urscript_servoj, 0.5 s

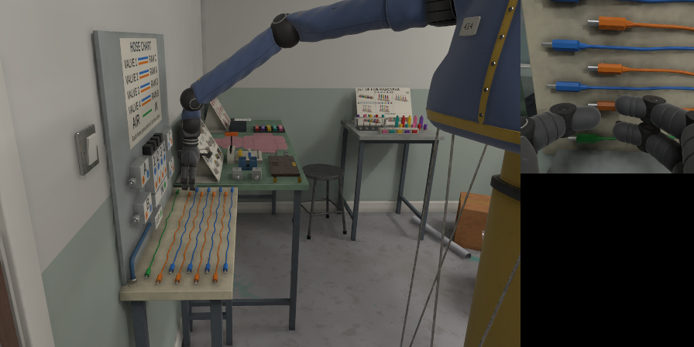R joints 82 56 -122 60 -49 13 23, 786 -763 35, 5 0 -100, 22 98 1, 13, tips 0 -18 159, 15 17 160, -15 17 160. Torso joints 915. Base. Camera 869 773 606, -22 -92 -32, -97 23 1
servoj([1.4233, 0.9850, -2.1356, 1.0493, -0.8584, 0.2203, 0.4041])
rq_move(234)
set_thumb([0.000, -0.018, 0.159])
set_index([0.015, 0.017, 0.160])
set_middle([-0.015, 0.017, 0.160])
set_torso([0.915])
set_base([0.000, 0.000, 0.0000])

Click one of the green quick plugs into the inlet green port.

servoj([1.4085, 0.9680, -2.1337, 1.0113, -0.8546, 0.2335, 0.4004])
rq_move(233)
set_index([0.015, 0.017, 0.161])
set_middle([-0.015, 0.017, 0.161])
set_base([0.000, 0.000, 0.0006])
